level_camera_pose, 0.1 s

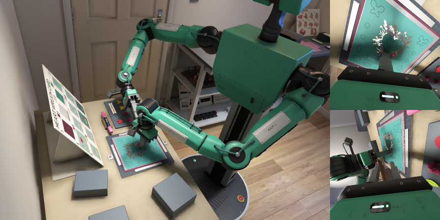R -36 721 836, 39 44 -81, -18 90 40, 31. L 10 791 733, 0 100 0, -71 0 70, 0. Base. Camera 1666, 9 62 78, 99 -14 0
R491680459539544419482590540031 L502698433500600500429500570000 B500500500

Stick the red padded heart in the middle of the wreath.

hold
